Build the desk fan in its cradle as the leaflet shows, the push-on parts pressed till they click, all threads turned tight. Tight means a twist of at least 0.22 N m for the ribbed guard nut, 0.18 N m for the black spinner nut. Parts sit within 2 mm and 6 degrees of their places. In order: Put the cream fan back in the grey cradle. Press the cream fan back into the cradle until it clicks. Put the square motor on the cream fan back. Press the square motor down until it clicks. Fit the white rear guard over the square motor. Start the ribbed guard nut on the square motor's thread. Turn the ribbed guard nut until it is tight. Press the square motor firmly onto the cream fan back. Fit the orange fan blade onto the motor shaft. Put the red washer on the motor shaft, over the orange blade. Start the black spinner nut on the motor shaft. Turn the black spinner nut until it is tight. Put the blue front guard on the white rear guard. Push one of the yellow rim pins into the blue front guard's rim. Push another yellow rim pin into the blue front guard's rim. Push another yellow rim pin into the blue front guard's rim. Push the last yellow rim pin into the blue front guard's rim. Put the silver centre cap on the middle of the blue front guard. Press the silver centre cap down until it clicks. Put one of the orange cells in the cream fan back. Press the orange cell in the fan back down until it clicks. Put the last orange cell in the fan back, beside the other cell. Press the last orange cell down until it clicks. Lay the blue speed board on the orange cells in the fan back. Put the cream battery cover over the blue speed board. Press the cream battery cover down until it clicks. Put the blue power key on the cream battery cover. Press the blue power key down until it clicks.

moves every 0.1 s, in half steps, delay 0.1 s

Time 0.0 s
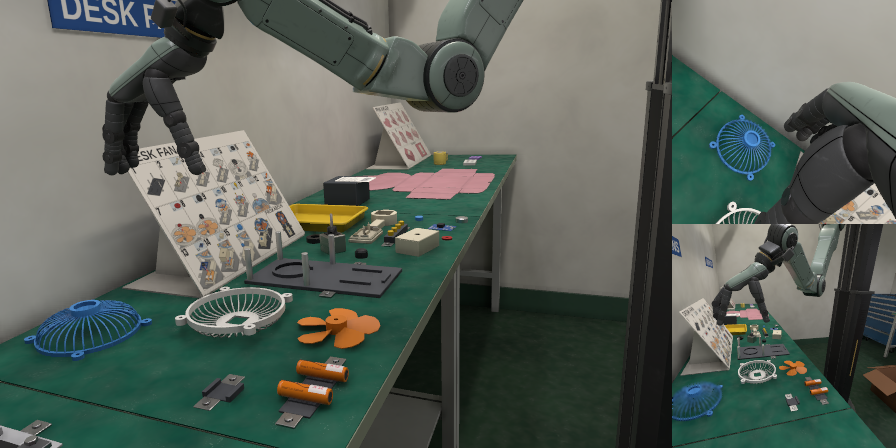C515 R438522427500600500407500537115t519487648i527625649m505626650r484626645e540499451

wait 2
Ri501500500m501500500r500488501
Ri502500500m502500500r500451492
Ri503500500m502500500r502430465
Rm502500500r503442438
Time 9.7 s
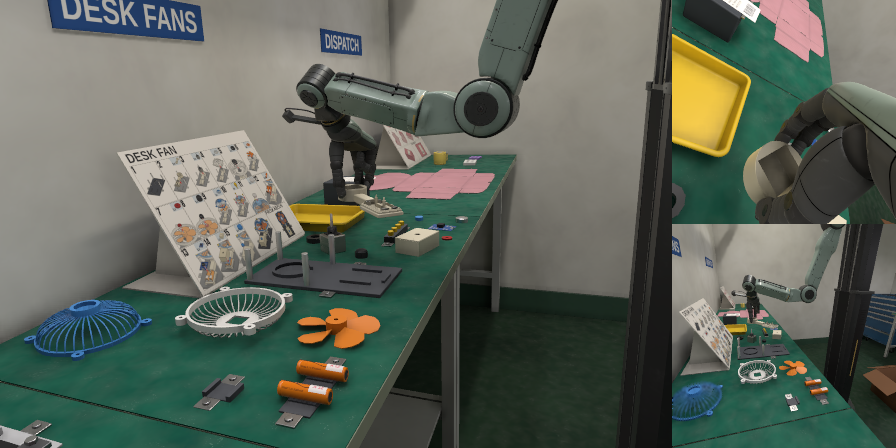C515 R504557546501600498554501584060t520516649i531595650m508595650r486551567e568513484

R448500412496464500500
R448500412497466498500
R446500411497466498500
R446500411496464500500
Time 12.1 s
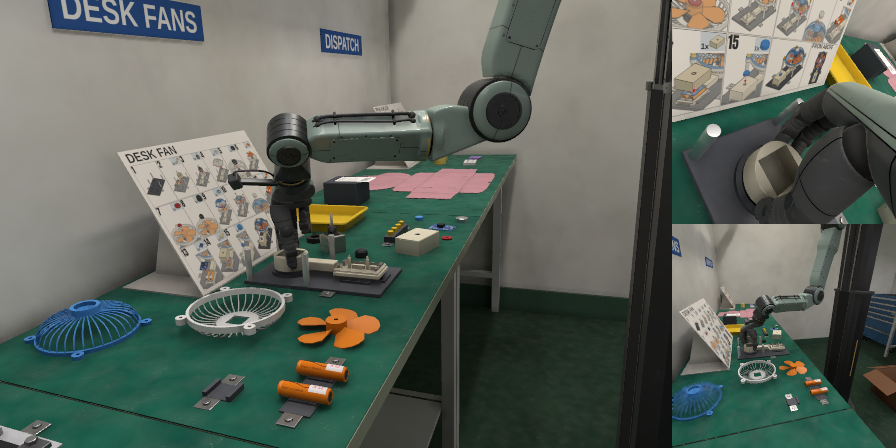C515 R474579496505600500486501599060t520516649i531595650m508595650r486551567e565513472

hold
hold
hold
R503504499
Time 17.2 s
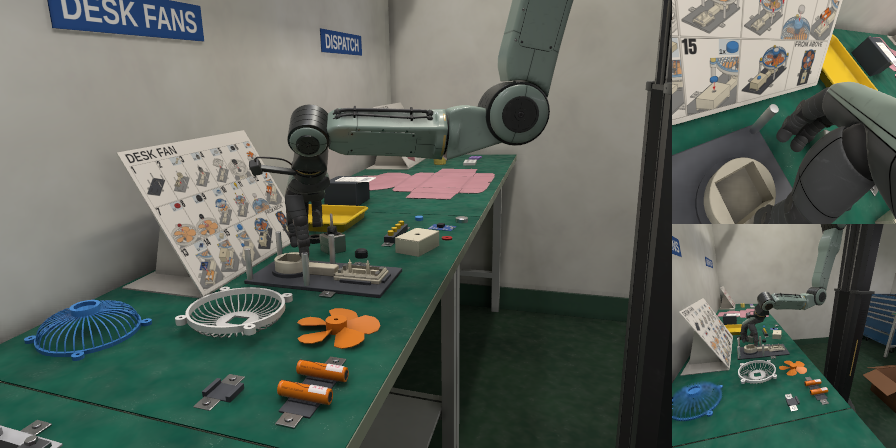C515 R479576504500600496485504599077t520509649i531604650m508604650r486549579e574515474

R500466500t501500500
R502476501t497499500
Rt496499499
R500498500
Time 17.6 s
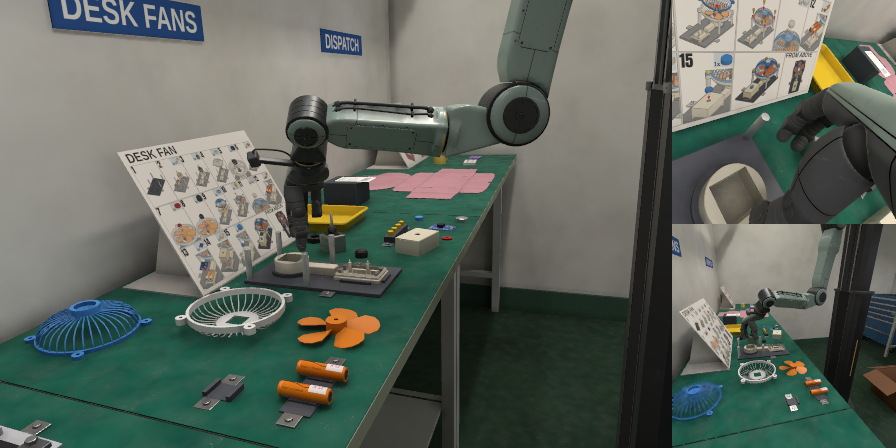C515 R479571504500600500486500599077t520509649i531604650m508604650r486549579e574515474

hold
R500496500t500501500i500499500m500498500
R506478509500496500500t500505500i500496500m500495500
R513462522500492500500
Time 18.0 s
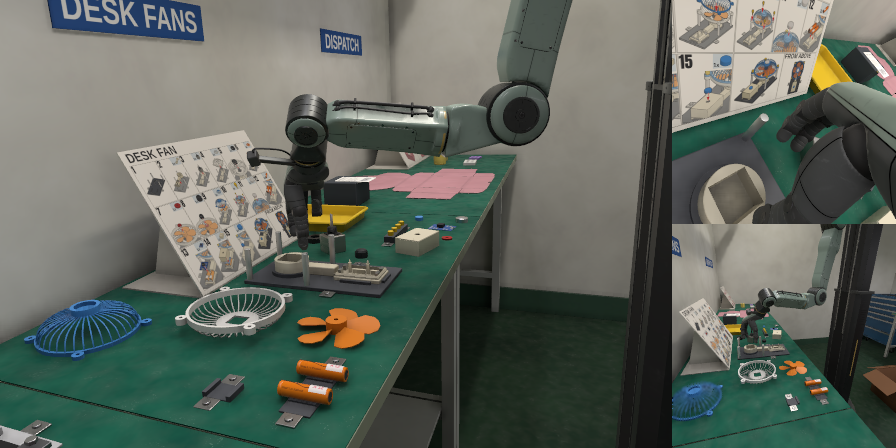C515 R479570504500600500485500599076t519509649i531604650m508603650r486549579e574515474

R527462544500484500500t500505500i500496500m500495500
R539468563500476500500t500504500i500496500
R547472573500474500500t500505500i499498500m500497499
R546474575500474500500t499500500
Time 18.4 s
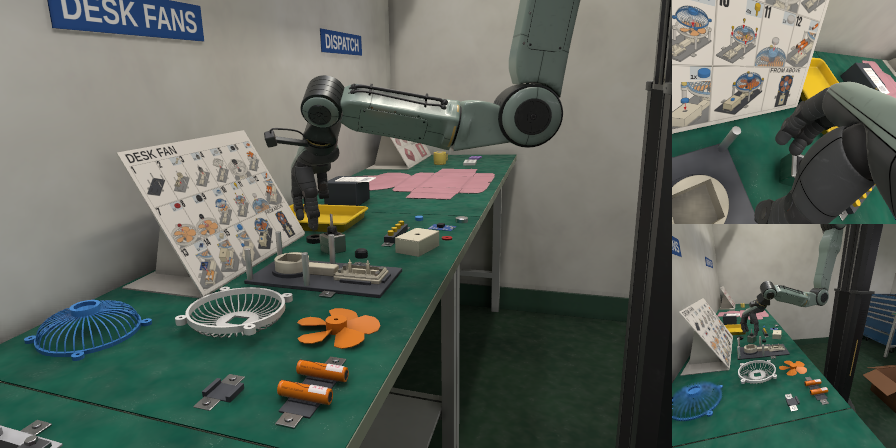C515 R486562515500600499471501596064t520515649i531598650m508598650r486549579e584517475

R545478572502472501500t500502500i500498500m500498500
R539488566502474501500t500499500i500499500m500501500
R527510544502484501500m500501500
R514528520503494499500
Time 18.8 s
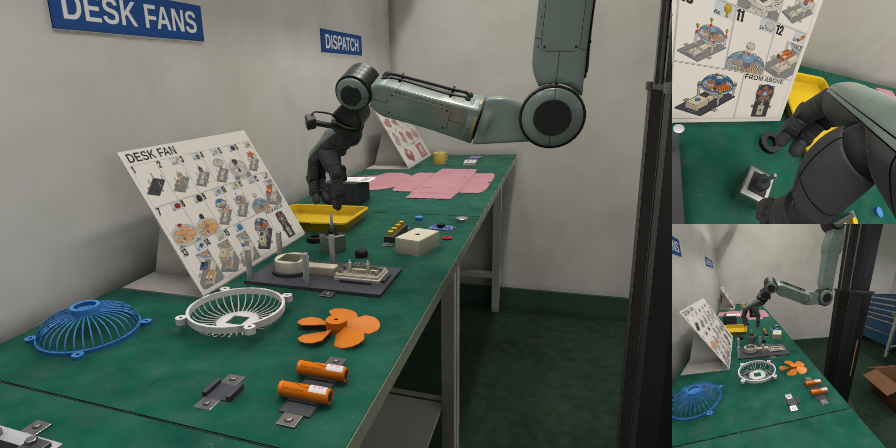C515 R495558530500600499453501588061t519516649i531597650m508597650r486549579e592517474

R506524506
hold
R500502500500500500500
R500500500
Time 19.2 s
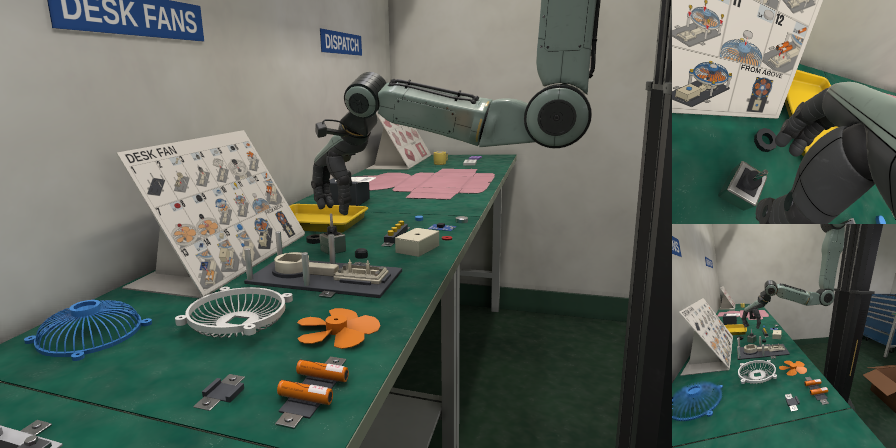C515 R496562532500600500452500588062t519516649i530597650m508597650r486549579e593517474

hold
R498504499
R493524496
R489548495
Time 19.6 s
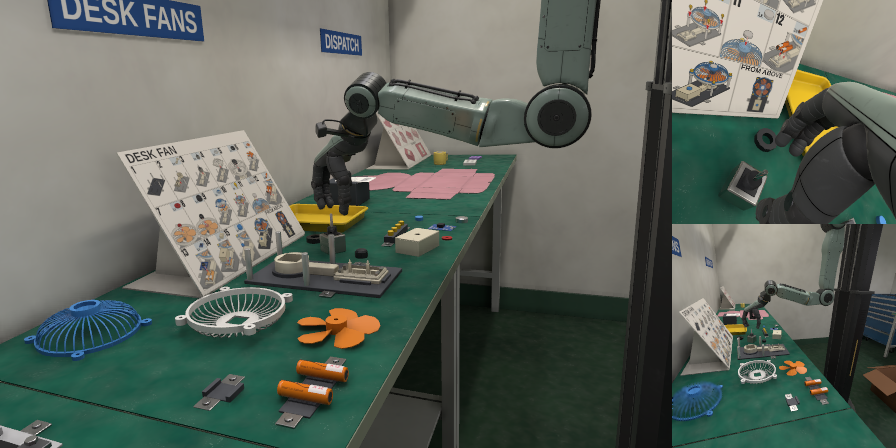C515 R496563532500600500452500588062t519516649i530597650m508597650r486549579e593517474

R489558495
R493556496
R497546498
R500532500
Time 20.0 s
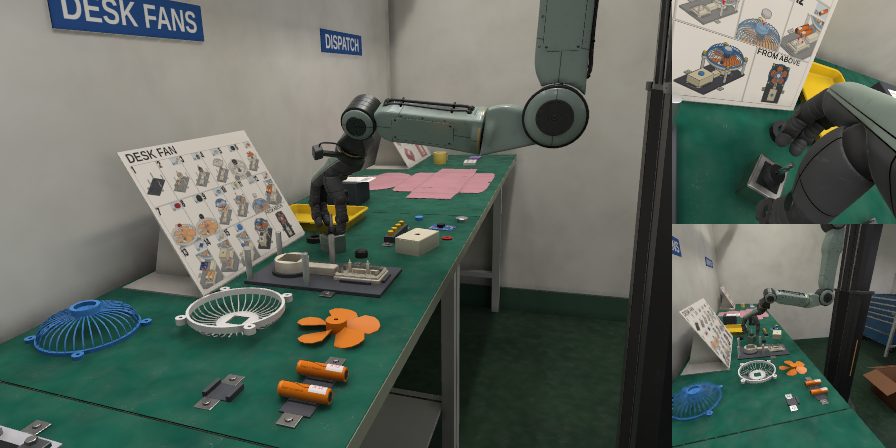C515 R494576531501600500452501588062t519516649i530597650m508597650r486549579e592517474

R501516498
hold
R500500500
hold
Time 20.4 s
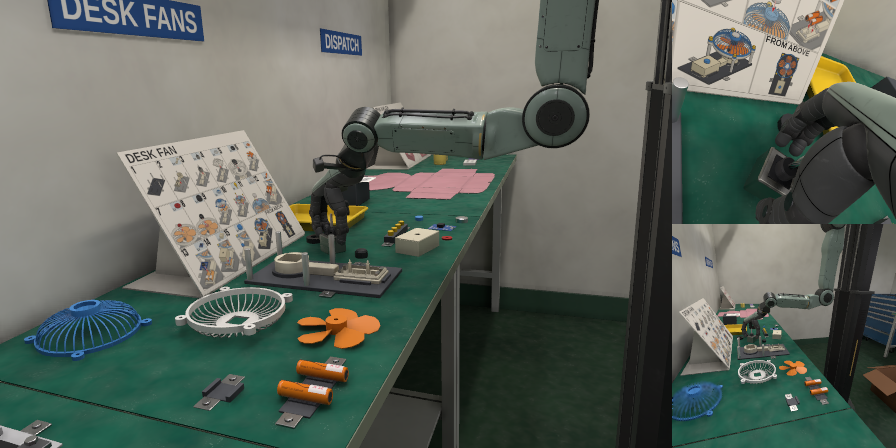C515 R494578531500600500452500588062t519516649i530597650m508597650r486549579e592517474

Rt500502500i500498500m500498500
Rt500505500i500495500m500495500
hold
Rt500504500i500495500m500495500
Rt500504500i500494500m500495500
Ri500494500m500495500
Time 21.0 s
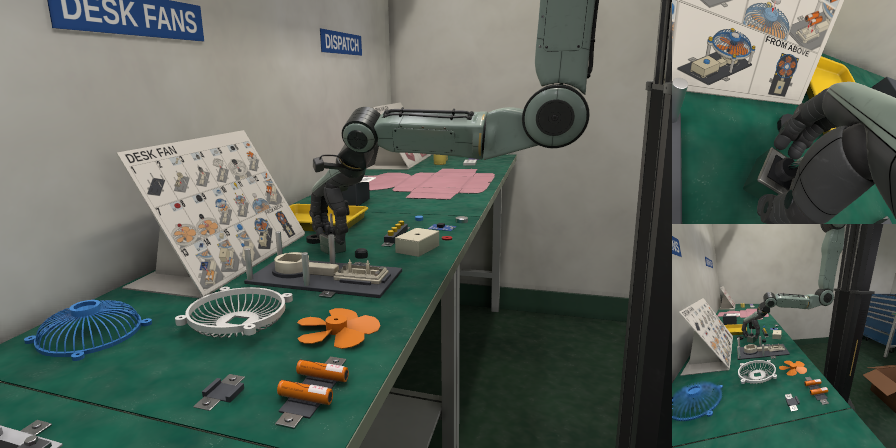C515 R494578531500600500452500588051t520521649i530591650m508591650r486549579e592517474

Rt500504500i500494500m500495500
Rt500504500i500494500m500495500
Rt500504500i500497500m500495500
Rt500501500m500499500
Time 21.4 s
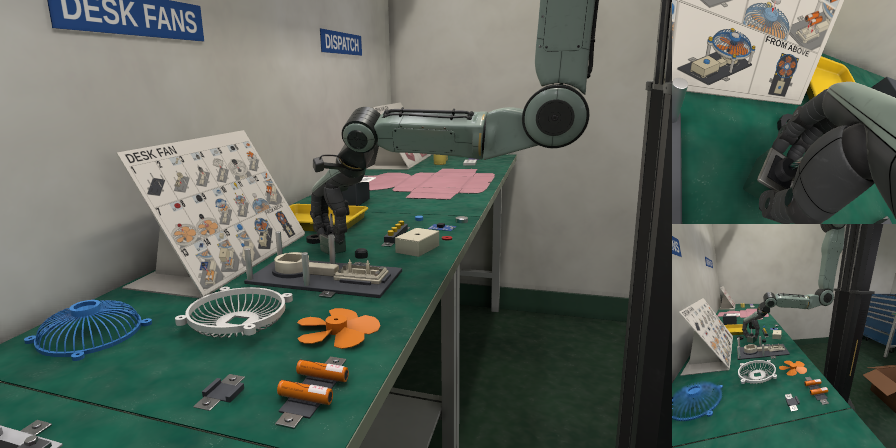C515 R494578531500600500452500588041t520525649i531584650m508585650r486549579e592517474

Rt501510498i500494498m500497498r500500499
Rt501520496i499489497m500492497r500500496
Rt502526493i499487496m499489496
Rt502525494r500500496
Rt502525494i498486497m499488497r500500497
Rr500500497
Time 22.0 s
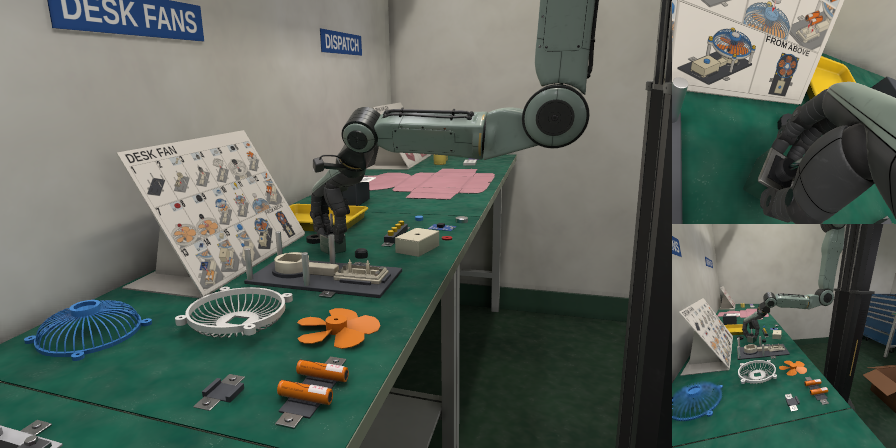C515 R494578531500600500452500588038t519526648i531583650m508584649r487549574e592517474

Rr500501497
R500498500
R500484500500498500500r500501497
R498468496
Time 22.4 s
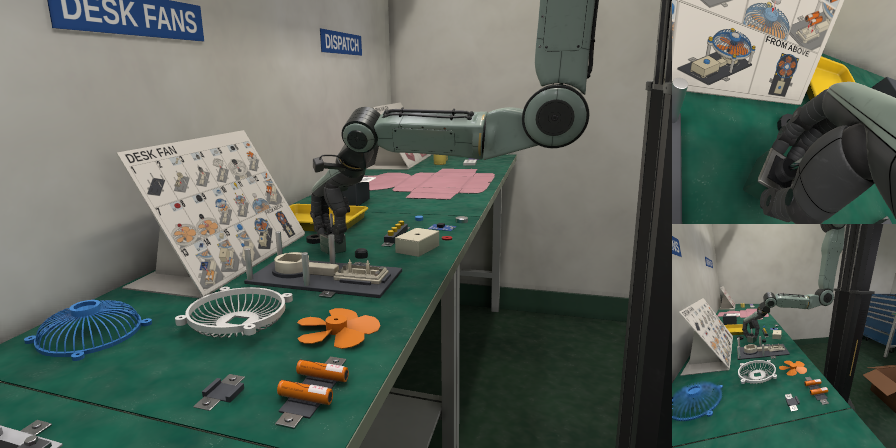C515 R494578531500600500452500587038t519526649i530583650m508584650r486550571e592517474

R491460480500490500500m500489496r500501497
R479458461500480500500
R469466446500472500500
R465478439500466500500
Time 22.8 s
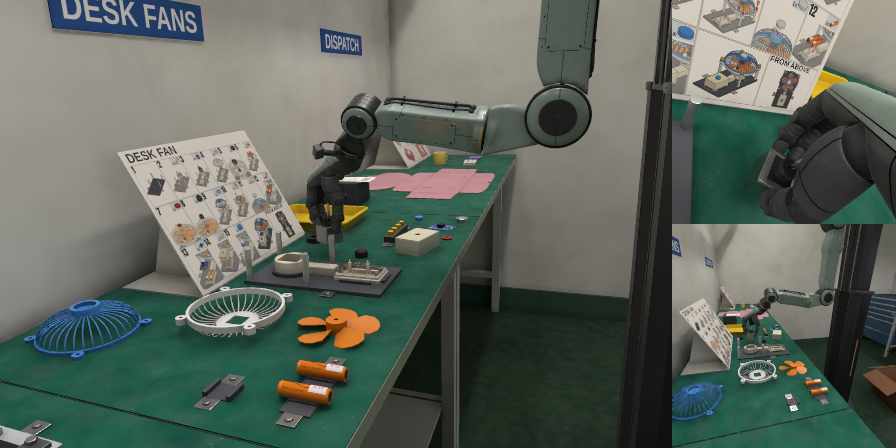C515 R490569523500600500440500580038t519526649i530583650m508584650r486551568e593517474

R464484436498464499500
R464484436497466501500
R464482436499466502500
R464482436499464502500
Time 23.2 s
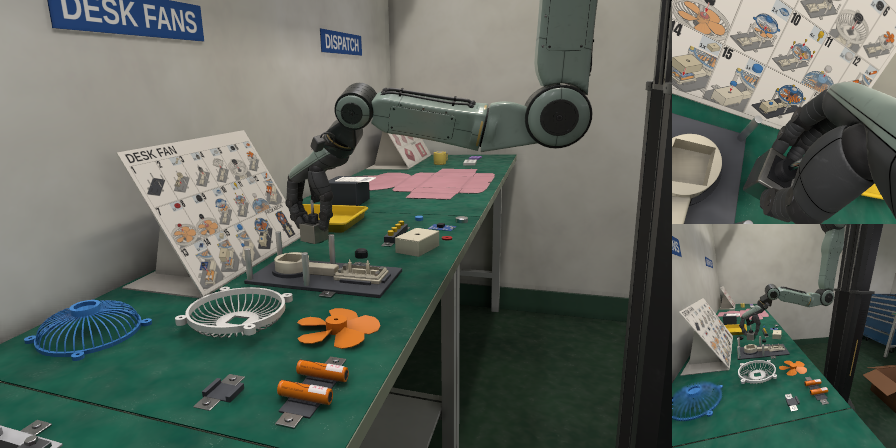C515 R483566511500600500423500564038t519526649i530583650m508584650r486551568e592517474

R464484436497464501500
R466492440498468499500
R476514455498476499500
R485530475497486501500
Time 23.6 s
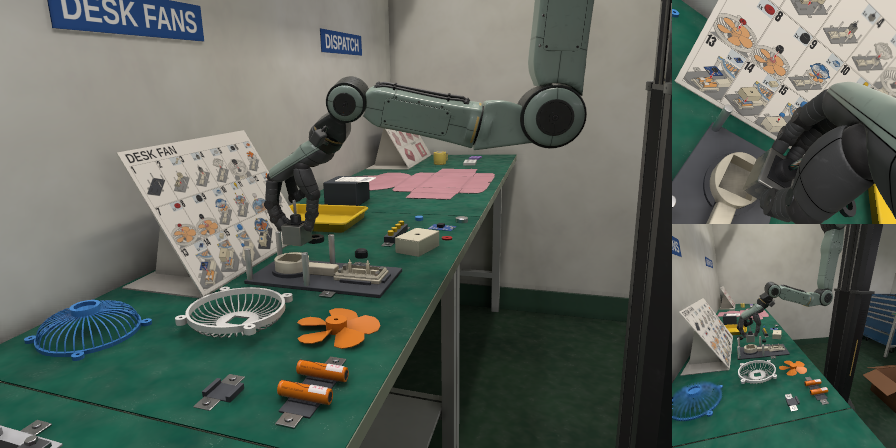C515 R475565496501600501409501541038t519526649i530583650m508584650r486551568e588517474

R494522491
R498506499
hold
hold
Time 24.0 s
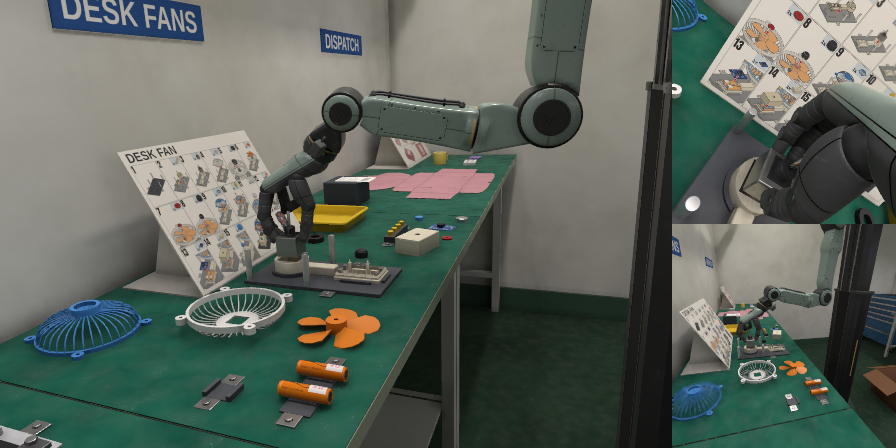C515 R474568495501600500408501539038t519526649i530583650m508584650r486551568e588517474

R500506500502500501500
R499512502504500500500
R499514502
R500510500
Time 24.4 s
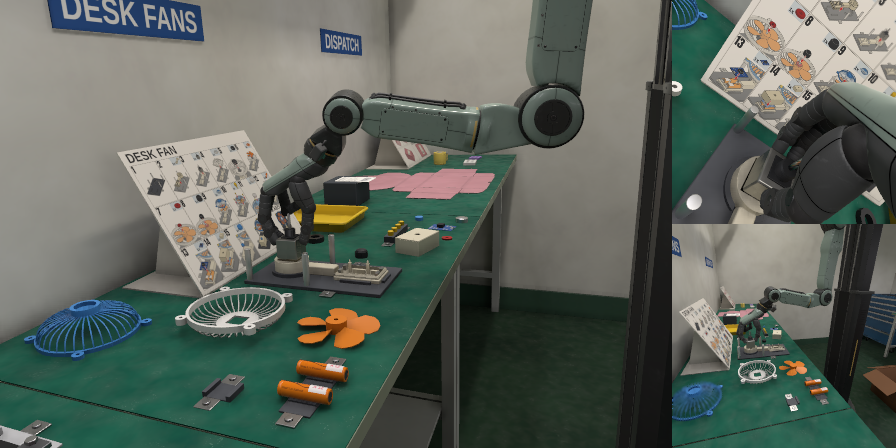C515 R474570495500600502408500539038t519526649i530583650m508584650r486551568e588517474

hold
hold
hold
R500508500
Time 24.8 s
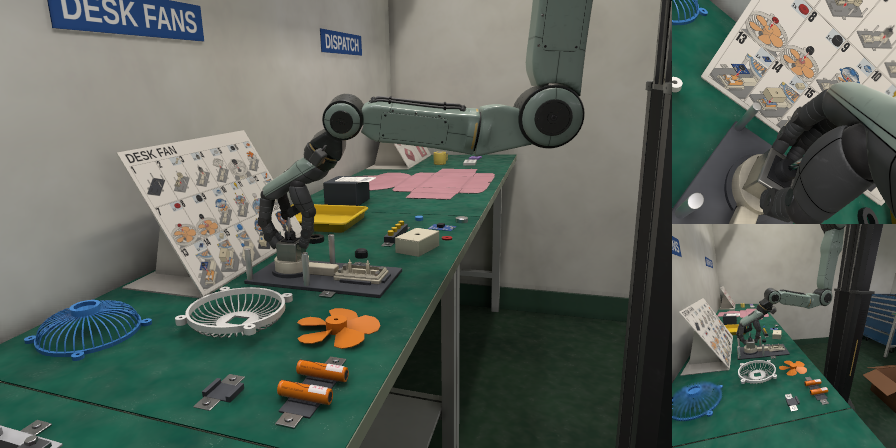C515 R474571495501600502408500539038t519526649i530583650m508583649r486551568e588517474

R499518502498500499500
R499520502
R500518500499500497500
R500512500
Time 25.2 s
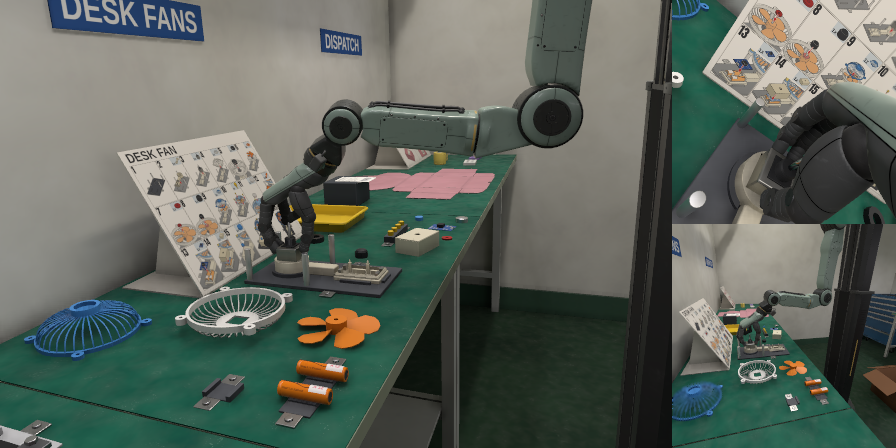C515 R474575495502600501408501539038t519526649i530583650m508583649r486551568e588517474

R500504500500500500500
hold
hold
Rt502520496i499490498m500492498r500501500
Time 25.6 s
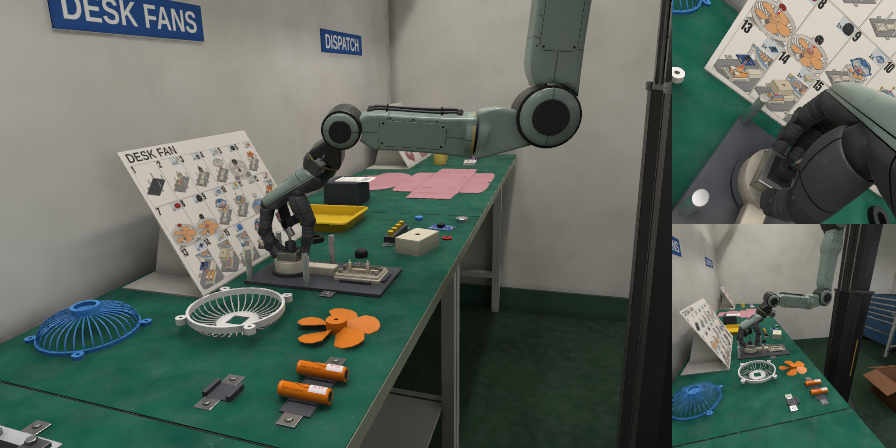C515 R474575495502600501408501539039t519526649i530583650m508584650r486551568e587517474

Rt501507499i500496499m500497499
Rt500499500i500501500m500501500r500499500
Rr500499500
Ri500501500m500501500
Rt500500499i500501500m500501500
Rt500498500i500503500m500503500
Rt500494500i500508500m500507500r500499503
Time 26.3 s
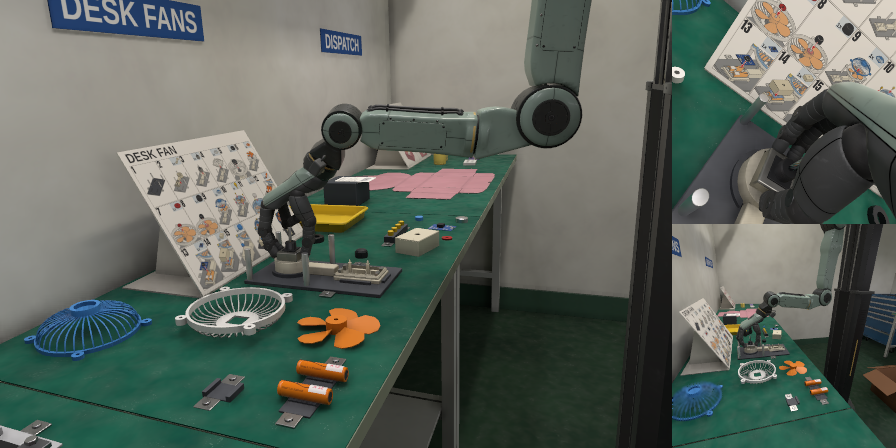C515 R474575495502600501408501539043t519523648i531586650m508586650r486550568e588517474

Rr500499506
Rt500497500r500498507
Rt500501500i500501500r500499507
Rt500501500r500500506
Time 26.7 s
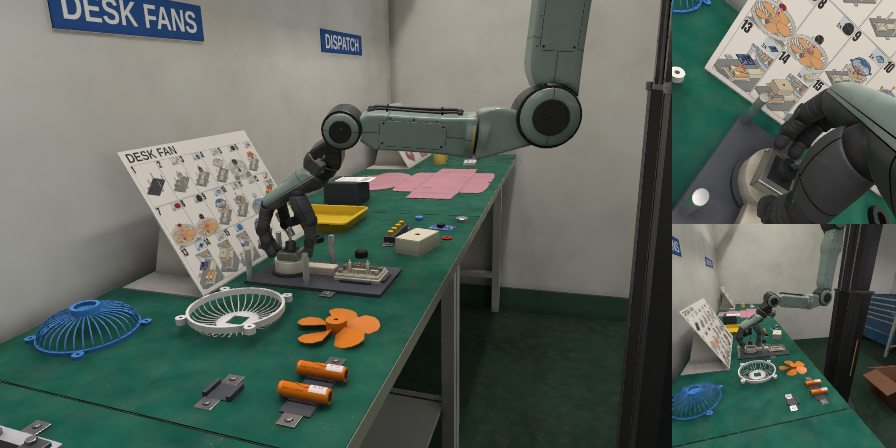C515 R474575495502600501408501539055t519518649i531593650m508592650r487548574e587517474

Rr500500504
hold
R500498500
hold
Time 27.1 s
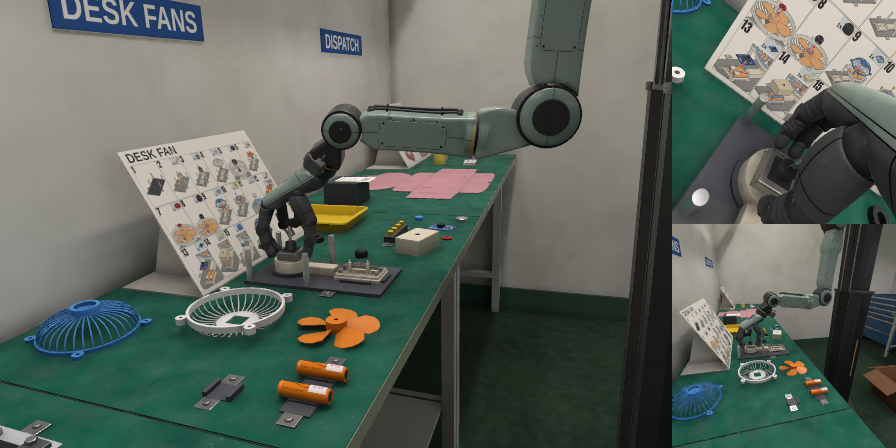C515 R474575495502600501408501539054t519519649i531593650m508593650r487548579e587517474

R500496500
R500482500
R500466500
R500456500
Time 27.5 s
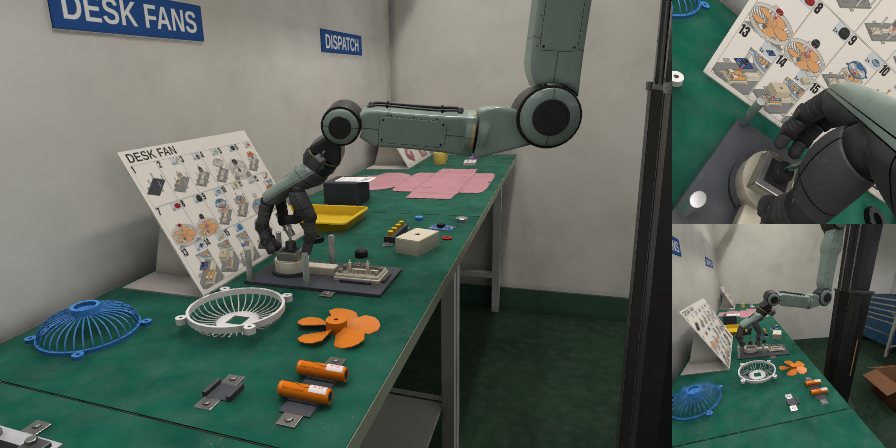C515 R474571495502600501408501539054t519519649i531593650m508593650r487548579e587517474

R500454500
R500454500
R497456501
R487464506
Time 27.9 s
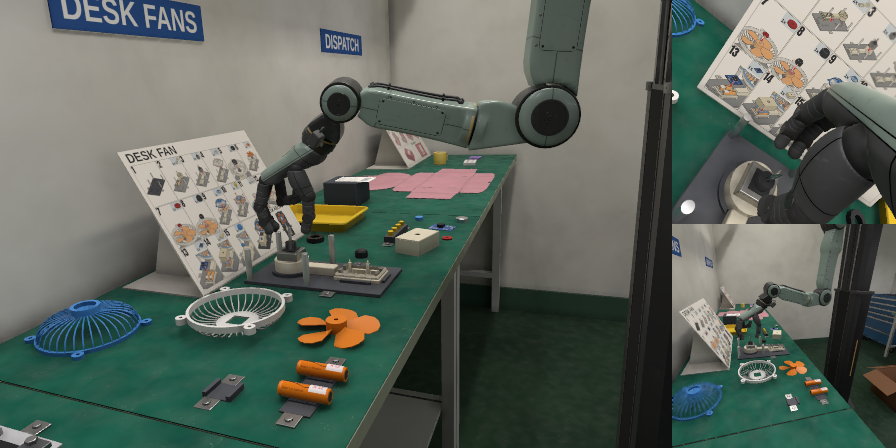C515 R474561495501600501408501539054t519519649i531593650m508593650r487548579e586517475

R474474512499500502500
R466488517
R466498514499500502500
R478498510
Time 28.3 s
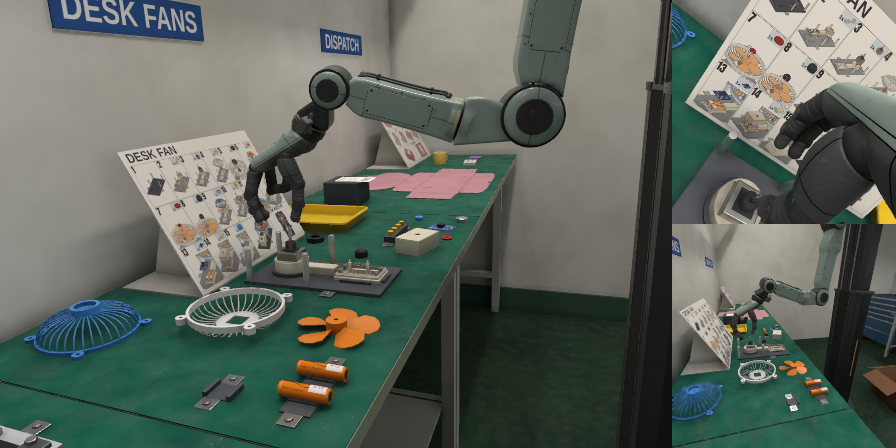C515 R467558498500600500408500539054t519519649i531593650m508593650r487548579e580516476

hold
hold
hold
R498510499
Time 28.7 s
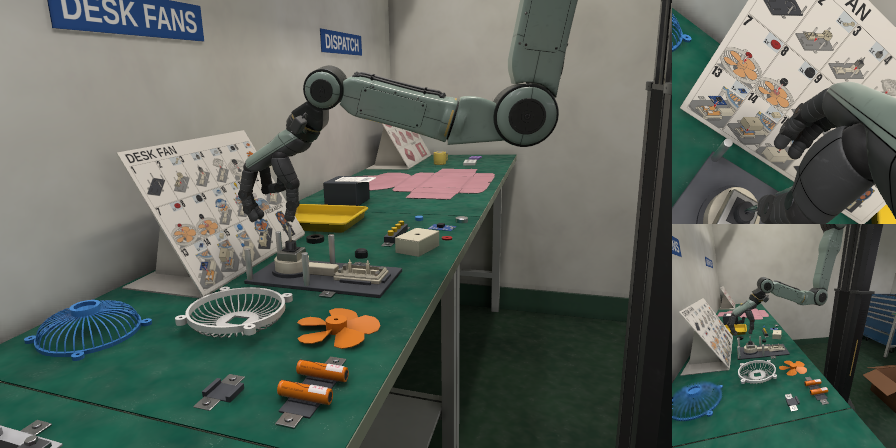C515 R466557499500600500408500539054t519519649i531593650m508593650r487548579e579516476

R498520499
R500522500
R500520500
R503520499
